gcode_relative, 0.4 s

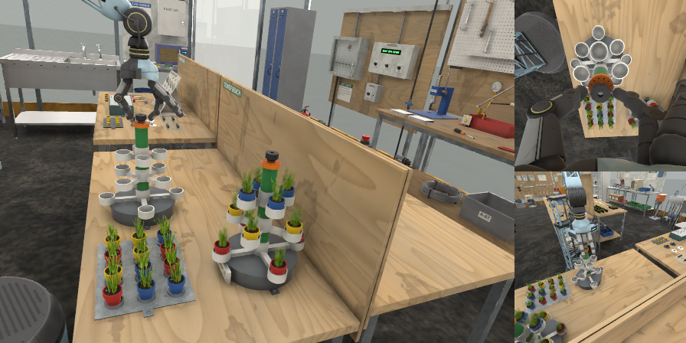R 535 -339 1128, 0 0 -100, 86 -52 0, 44, tips 0 -35 175, 30 124 157, 0 33 178, -30 125 157. Camera -15 -1368 1408, 69 62 -37, 69 -72 10

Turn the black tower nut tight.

G91 G1 X0.3 Y-0.2 Z-0.2 A0.0 B0.0 C35.9 S44.6
